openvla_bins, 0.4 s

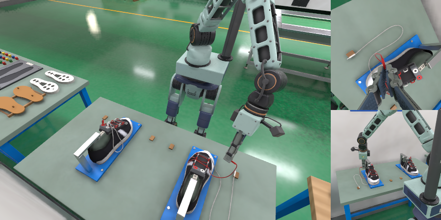R 228 163 578, -23 87 44, -66 19 -73, 4. Base. Camera 698, 2 -71 -71

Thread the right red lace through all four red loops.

80 143 141 123 84 106 0 128 128 128
